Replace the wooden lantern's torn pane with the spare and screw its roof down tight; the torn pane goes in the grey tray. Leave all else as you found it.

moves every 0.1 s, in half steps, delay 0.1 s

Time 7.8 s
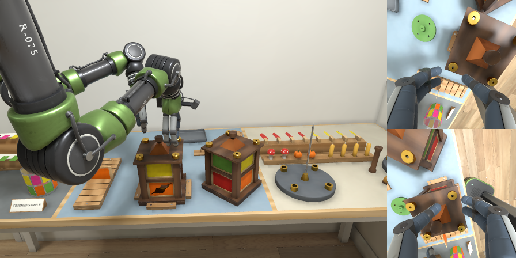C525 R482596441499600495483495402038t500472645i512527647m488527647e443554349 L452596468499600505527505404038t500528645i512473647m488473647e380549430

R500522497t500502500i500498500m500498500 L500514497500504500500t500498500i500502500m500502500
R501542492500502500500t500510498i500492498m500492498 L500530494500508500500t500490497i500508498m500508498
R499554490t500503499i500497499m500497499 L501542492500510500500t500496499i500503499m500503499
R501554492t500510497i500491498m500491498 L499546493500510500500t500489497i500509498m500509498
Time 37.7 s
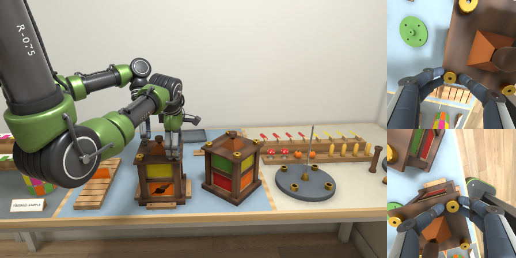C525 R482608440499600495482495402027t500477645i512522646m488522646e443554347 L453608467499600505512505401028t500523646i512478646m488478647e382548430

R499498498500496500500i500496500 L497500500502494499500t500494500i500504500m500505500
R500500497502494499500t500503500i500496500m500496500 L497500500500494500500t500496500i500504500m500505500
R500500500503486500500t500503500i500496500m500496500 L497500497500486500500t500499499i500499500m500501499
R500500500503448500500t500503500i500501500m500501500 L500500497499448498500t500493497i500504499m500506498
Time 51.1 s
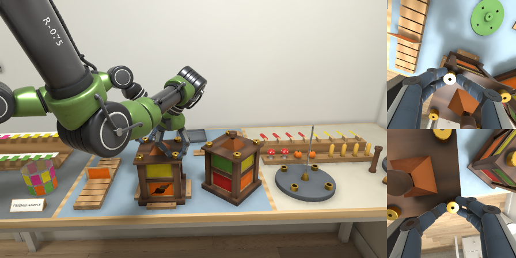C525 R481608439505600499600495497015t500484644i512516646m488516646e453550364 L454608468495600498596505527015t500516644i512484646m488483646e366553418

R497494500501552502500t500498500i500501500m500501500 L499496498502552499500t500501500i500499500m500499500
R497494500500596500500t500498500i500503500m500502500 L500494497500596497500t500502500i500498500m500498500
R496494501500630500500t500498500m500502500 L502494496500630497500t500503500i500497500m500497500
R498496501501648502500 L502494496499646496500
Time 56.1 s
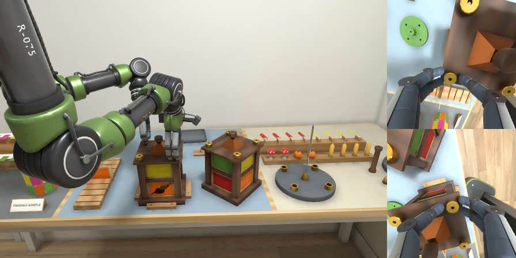C525 R482608440499600494483494402027t500477645i512522647m488522646e443554347 L453608467499600505513505401028t500523645i512478646m488478647e381548430

hold
R499500498
Rt500504500i500496500m500496500 L499500498t500496500i500503500m500505500
R499500498500498500500i500495500m500495500 L499500498501498502500t500495500i500504500
R499498498500494500500t500504500i500495500 L497500500501496502500t500495500i500504500m500505500
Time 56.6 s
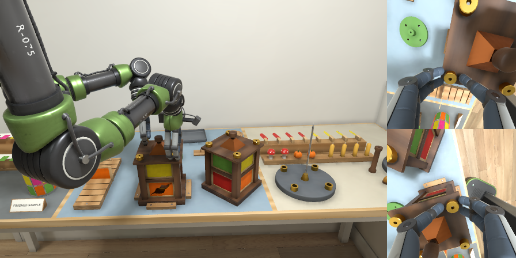C525 R482608440499600495482495402026t500478645i512521647m488521646e442554347 L453608467499600505512505401027t500522645i512478646m488479647e382548430

R499498498500494500500t500504500i500495500m500495500 L497500500500494500500t500495500i500504500m500505500
R500500500500486500500t500501500i500499500m500499500 L497500497500486500500t500499500i500504500m500501500
R498500501503448500500t500507497i500495498m500494498 L499500498499448498500t500496499i500501500m500504499
R497500500503404500500t500514494i500490496m500490496 L500498497499404498500t500489496i500506498m500509497
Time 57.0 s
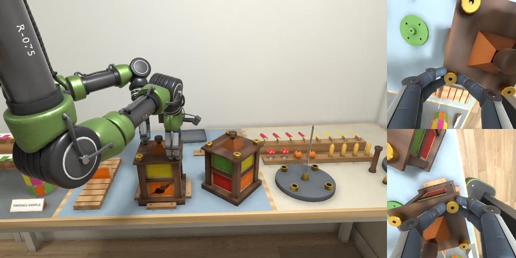C525 R482608440499600495485495401019t500481645i512517647m488517647e443554347 L453608467499600505516505401019t500518646i512483646m488482647e381548430

R496498501503370500500i500489495m500489495 L502498499499372498500t500487495i500508497m500511496
R494496500503354500500t500514494i500489496m500489496 L502498499499354498500t500487495i500508497m500511496
R494496500503348503500t500515494i500489496m500489496 L503498500500348497500t500486494i500509497m500512495
R494496500503346503500 L503498500502346499500t500484493i500510496m500513495
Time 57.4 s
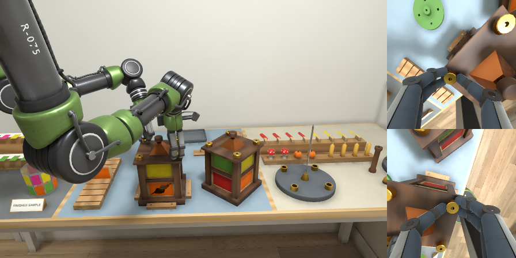C525 R482608440503600495542494409015t500483644i512515646m488516646e445553351 L453608468496600503567505426016t500517645i512484646m488484647e375551426

R495496497501344502500 L501498502502346499500m500514494
R496496495500352500500 L500498503502354499500t500484493i500511496
R496496495498390501500 L500498503503392497500
R497496497498436501500
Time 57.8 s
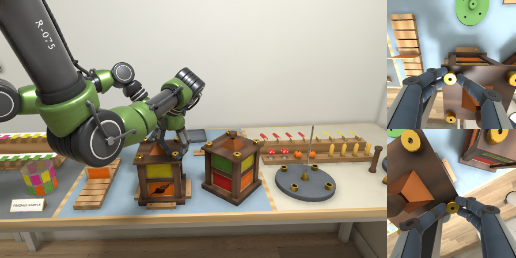C525 R481608439506600499595494469015t500483644i512515646m488516646e451551360 L453608468494600499600506500015t500516645i512484646m488484646e368553419

L500496500t500487494i500508497m500512495
L500496500502490499500t500490496i500506498m500510496
Lm500511496
hold
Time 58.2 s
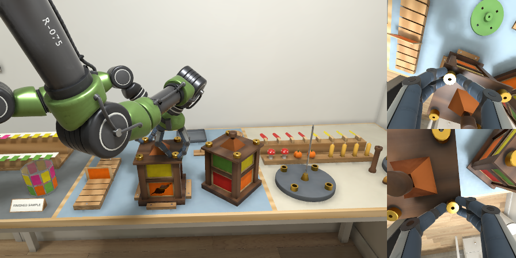C525 R481608439505600500600495496015t500484644i512516646m488516646e453550363 L454608468495600499596505526015t500516644i512484646m488483646e366553418

hold
Lt500488496i500509497m500513496
Lt500487495i500510497m500514495
Lt500485493i500511495m500515494
R499496498
Lt500490496i500507497m500511496
Li500507498
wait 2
R497494497500502500500t500507497i500494498m500494498 L499496498500502500500t500495498i500504499m500506498
R497494497501512502500t500501500i500499500m500499500 L497496497500512500500t500500499i500500499m500501500
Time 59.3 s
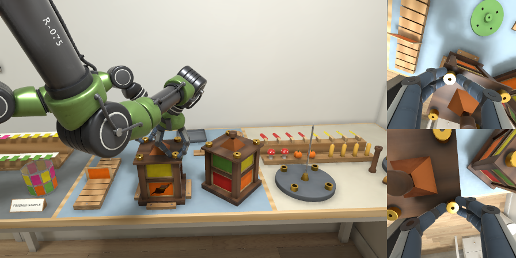C525 R481608439505600500600495497015t500484644i512516646m488516646e453550364 L454608468495600499596505527016t500516644i512483646m488483647e366553418

R497492497501550502500t500499500i500501500m500501500 L499494496499552498500t500501500i500499500m500499500
R497492500501594502500t500497500i500502500m500502500 L499494496500596497500t500502500i500497500m500497500
R497492500501630502500i500503499m500503499 L500494494500630497500t500503500i500497500m500496500
R498496501501646502500 L500496494500646497500
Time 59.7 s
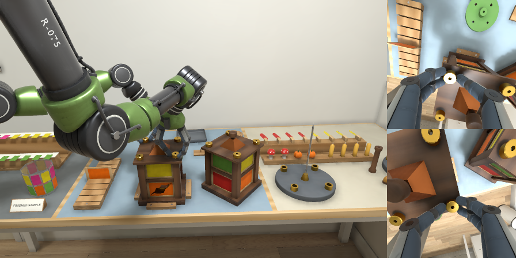C525 R481607439505600498594495467020t500481645i512518646m488519646e450551359 L453608468495600500600505497021t500519645i512481646m488481647e368553420

R498498501501654502500 L500496494497654497500i500499500
R500500503501656502500t500499500i500502500m500501500 L500496494497656497500t500502500
R501500502500656500500t500498501i500502501m500501501 L499498496499656498500i500499501
R503502500502648499500t500498501i500502501m500502501 L496502495500648500500t500502501
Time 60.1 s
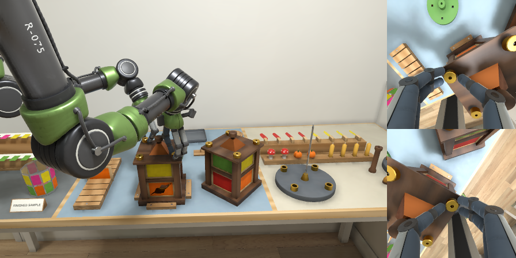C525 R481607439502600495549494413023t500480644i512520646m488520646e446553352 L453608468496600504573505432025t500521645i512479646m488478647e374551425

R501500502502608499500t500498501 L495500497500608500500
R500498503 L496498495498564501500i500499500
R498498501502526499500t500499500 L497498497
hold
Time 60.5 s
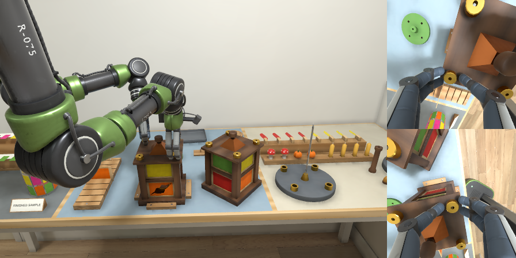C525 R482608440499600494486494401027t500478646i512522646m488522646e443554347 L453608467499600506517506402028t500523645i512478647m488478647e381548430

L499500498500502500500
hold
hold
L499498498
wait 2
R497500497
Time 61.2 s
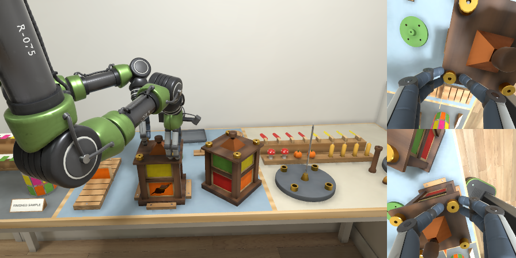C525 R482608440499600495482494402027t500477645i512522646m488522646e443554347 L453608467499600505513505401028t500523646i512478647m488478647e382548430

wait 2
R499500498t500505500i500495500m500495500 L497498500t500495500i500505500m500506500
R499500498500496500500 L497498500500496500500
R499500498502494499500t500505500i500495500m500495500 L497498500500494500500t500495500i500505500m500506500
R499500498502492499500t500501500i500499500m500499500 L497500500500492500500t500499500i500501500m500502500
R497500500503468500500t500507497i500495498m500495498 L499500498499470498500t500496498i500503499m500504498
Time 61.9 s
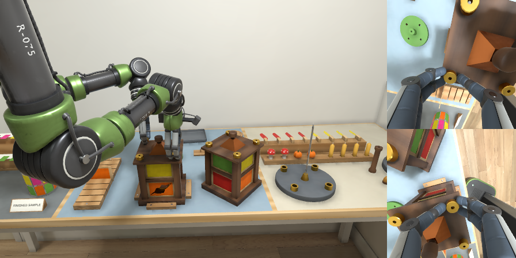C525 R482608440499600495484495401019t500481646i512518647m488518647e443554347 L453608467499600505514505401019t500518646i512482647m488482647e381548430

R497500500501426502500t500513494i500490496m500490496 L499500498499426498500t500490495i500508497m500509496
R496498501501388502500t500517492i500486495m500487495 L500498497499388498500t500485494i500512496m500512495
R496498501503362500500t500516493 L502498499499362498500t500486494i500511496
R494496500504350502500 L502498499499352498500t500484493i500512495m500512495
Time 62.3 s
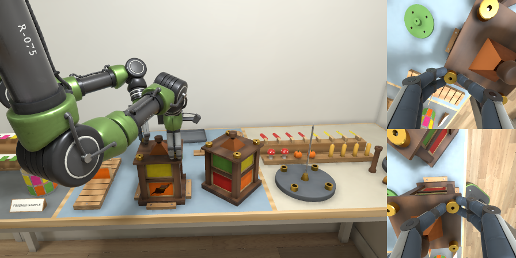C525 R482608440501600495514495401015t500484644i512516646m488516646e444554348 L453608468498600505543505410016t500517644i512484646m488484646e378550428

R494496500504346502500t500515494 L503496500500348497500i500511496
R495496497501344502500 L501496502500346497500
R496496495500346500500 L500498503502346499500
R496496495498370501500 L500498503502370499500
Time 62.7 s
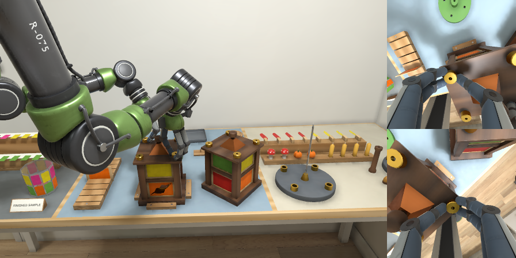C525 R481608439505600497581495442015t500484644i512516646m488516646e449552356 L453608468494600501595506469015t500517644i512484646m488485646e370552421

R496496495498414501500 L500496503502416499500
hold
L498496501502484499500
hold
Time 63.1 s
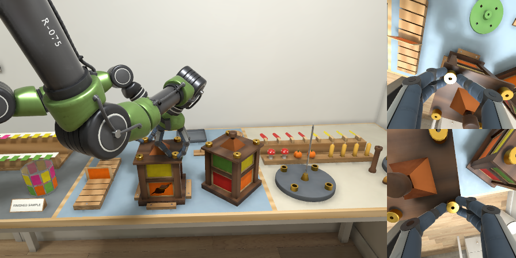C525 R481608439505600500600495494015t500484644i512516646m488516646e452550363 L453608468495600498597506524015t500516644i512484646m488485646e366553418

L500498500502498499500
hold
R499498498
hold
Rt500508497i500493497m500494498 Lt500493497i500506498m500506498
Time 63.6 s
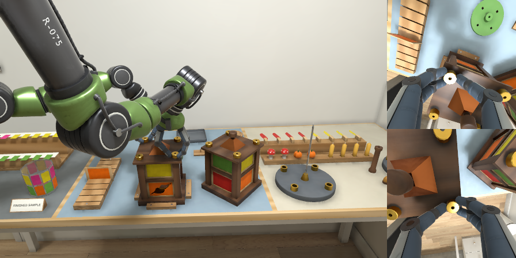C525 R481608439505600500600495497015t500484644i512516646m488516646e453550363 L453608468495600499596505526015t500516644i512483646m488484646e366553418

R497496497500504500500t500501500i500499500m500499500 L498496501500504500500t500501500i500501500m500501500
R497496497501530502500t500499500i500501500m500501500 L499494498500530500500t500502500i500499500m500499500
R497494500501574502500t500497500i500503500m500503500 L499494498502574499500t500502500i500498500m500498500
R497494500501614502500 L500494497500614497500t500502500i500497500m500497500
R498496501501640502500i500502500 L502496496500640497500
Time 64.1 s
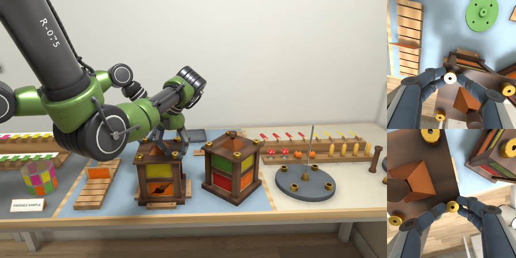C525 R481608439505600499597495476020t500481645i512519646m488518646e452551362 L453608468494600500600506505020t500519644i512481646m488482646e367553418

R498498501501650502500m500501500 L502496493497650497500t500501500
R500498503501654502500t500498500i500502500m500502500 L500496494497654497500m500499500
R500498503503656500500i500502500 L499498496499656498500t500502501i500499500m500498500
R501500502502656499500t500498501m500502500 L496500495500656500500
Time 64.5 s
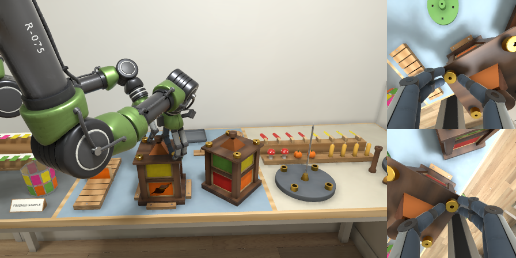C525 R481608439502600495549494413024t500479644i512521646m488520646e447553353 L453608468496600504573505432023t500520644i512479646m488480646e373551424

R501500502502630499500t500498501i500501500 L496500495500632500500t500502501i500499500m500498500
R501500502503584500500 L496500495498586501500t500502500
hold
R497498500502516499500 Lt500501500
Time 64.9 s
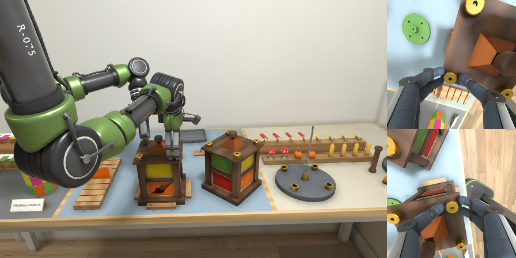C525 R482608440499600495485495401027t500477645i512522646m488522646e443554347 L453608468499600506515506401028t500523645i512478647m488478646e381548430

R497498500
hold
hold
hold
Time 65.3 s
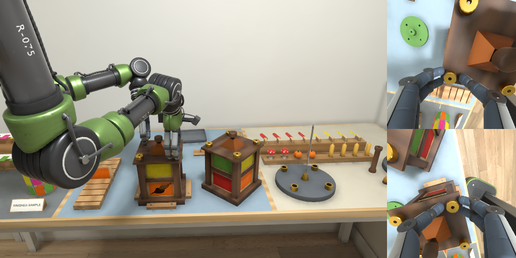C525 R482608440499600495482495402027t500477645i512522646m488522646e442554347 L453608467499600505513505401028t500523645i512478647m488478646e382548430

Rt500505500i500495500m500496500 Lt500496500i500505500m500505500
R499498498500496500500 L497498500499496498500
R500500500500494500500t500505500 L496498498499494498500t500496500i500505500m500505500
R500500500500492500500t500504500i500496500m500496500 L496500498499492498500t500496500i500504500m500505500
R500500500500468500500t500501500i500499500 L497500497499470498500t500500501i500501500m500501500
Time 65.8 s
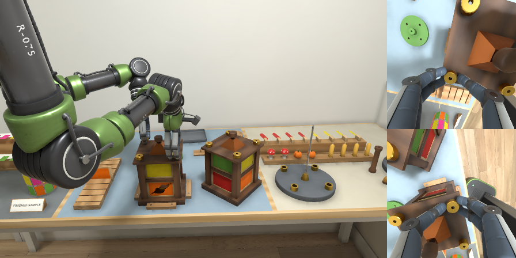C525 R482608440499600495484495401019t500482646i512518647m488518646e442554347 L453608468499600505515505401020t500519645i512482647m488482647e381548430

R497498500501426502500t500506498i500495498m500496499 L499500496499426498500t500491496i500508497m500507497
R497498500503388500500t500517492i500486494m500488495 L500500497499388498500t500481491i500516494m500515494
R494498500504362502500t500526486i500479491m500481492 L502498496499362498500t500474485i500522490m500521490
R494496500504350502500t500526486m500481492 L502496499499352498500t500474486i500523490m500521491
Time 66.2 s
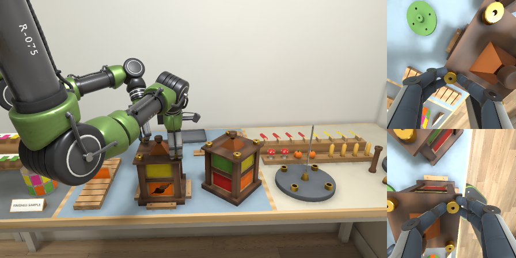C525 R481608440501600494523494403015t500484645i512516646m488516646e444554349 L453608468498600504551505414015t500516644i512484646m488485646e378550428

R494494500503346503500t500527485i500479491m500480491 L503494500499346498500t500473486i500524490m500521491
R495492497501344502500i500478490m500479491 L501494502499346498500i500524489
R498492494501344502500 L500494503500346500500
R498492494500370500500 L500492503502370499500
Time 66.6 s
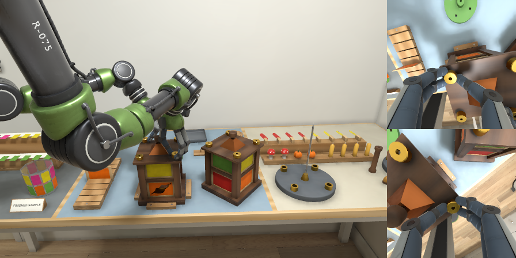C525 R481608440505600497587494451014t500485644i512516646m488516645e449552356 L453608468494600500598506479014t500516644i512485646m488486646e369552421

R498492494498414501500 L500492503503416497500
hold
L498494501503482497500
hold
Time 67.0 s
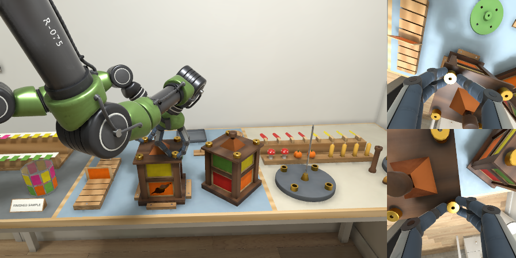C525 R481608439505600500600495495014t500485644i512516646m488516645e452550363 L453608468495600498597505525014t500516644i512485646m488485646e366553418

hold
R499496498500500500500 L500494500
hold
hold
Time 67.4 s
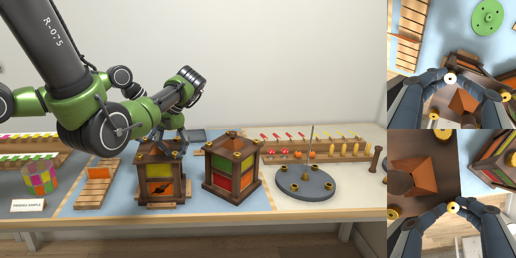C525 R481608439505600499600495497014t500485644i512516646m488516645e453550363 L453608468495600499596505527014t500516644i512485646m488485646e366553417

hold
R499494496500502500500t500516493i500487495m500488495 L499496498500502500500t500485494i500513495m500512496
R497496497501512502500t500501500i500499500m500499500 L499496498500512500500t500499500i500501500m500501500
R497496497501552502500t500499500i500501500m500501500 L499496498500550497500t500501500i500499500m500499500
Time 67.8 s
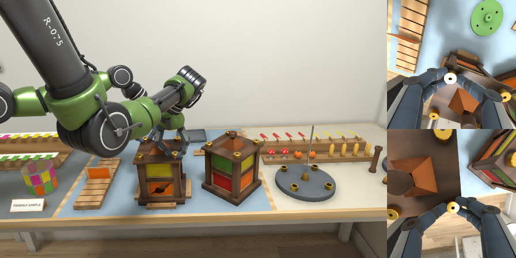C525 R481608439505600499600495496015t500484644i512516646m488516646e453550363 L453608468495600499596505526015t500517644i512484646m488485646e366553417

R497494500501596502500t500498500i500502500m500502500 L497494497500594497500t500502500i500498500m500498500
R496494501501630502500t500498499i500503499m500503499 L499494496500630497500t500502499i500497499m500497499
R497496503501646502500 L500496494500648497500
R500498503501652502500i500502500m500501500 L500498494499654498500t500501499i500498500m500498500
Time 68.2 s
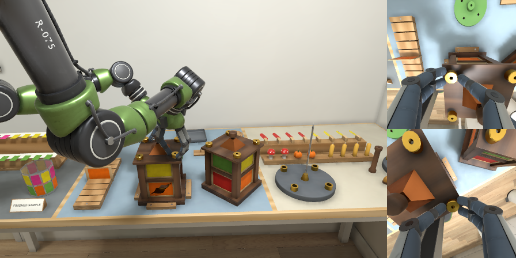C525 R481607439504600497586495449021t500481644i512519646m488519645e450551359 L453607468495600501597505478021t500520644i512481646m488482646e368553420

R500498503502654499500 L500498494497656497500
R501500502502656499500t500499500 L499498496499656498500i500498500m500498500
R503502500502648499500t500497501m500501501 L496500495500648500500t500501501i500498500m500497500
R503500500502608499500i500501500 L496500495500608500500
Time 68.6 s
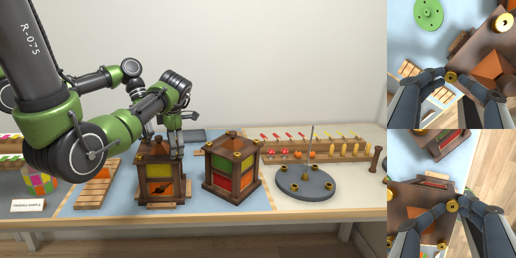C525 R481608440501600494519494402023t500480644i512521646m488520646e445553350 L453608468498600505548505413024t500521644i512479646m488480646e376550427

R500498503504562499500m500501500 L496498495498564501500t500502502m500498501
Ri500501501m500501500
Rt500499500
L499498498500502500500
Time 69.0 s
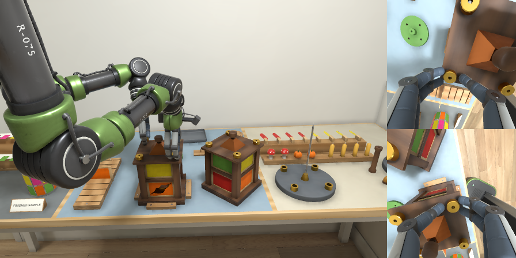C525 R482608440499600495483495402026t500478645i512522646m488521646e443554347 L453608467499600505513505401028t500523646i512478646m488478647e381548430

Rt500499501
Rt500503501i500495500m500497501 Lt500495500i500503501m500505500
R500500497497498500500t500504501i500494500m500496501 L500500500500498500500t500494500i500504501
R500500497497496500500t500505500i500494500m500495500 L500500500500496500500t500494500i500505500m500506500
R500500497500494500500t500502499i500499499m500499499 L500500500500494500500t500498500i500502500m500501500
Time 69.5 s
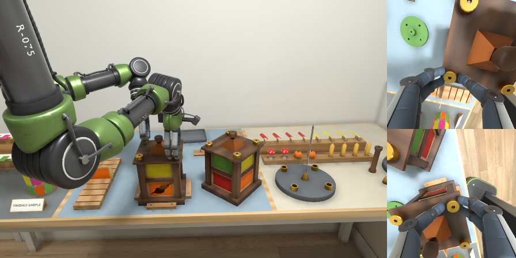C525 R481608440499600495483495402023t500479646i512519647m488520647e442554347 L453608467499600505513505401022t500520646i512480647m488481647e381548430

R499500498500486500500t500508497i500494498m500494498 L499500498500484500500t500492497i500507498m500506498
R499500498501450502500t500514494i500489496m500489496 L499500498499448498500t500483492i500514495m500513495
R497498500501410502500t500516493i500487495m500487495 L500500497499404498500t500478488i500518492m500518492
R496498501503378500500t500519491i500484493m500485494 L502498499499370498500t500480490i500516493m500516493
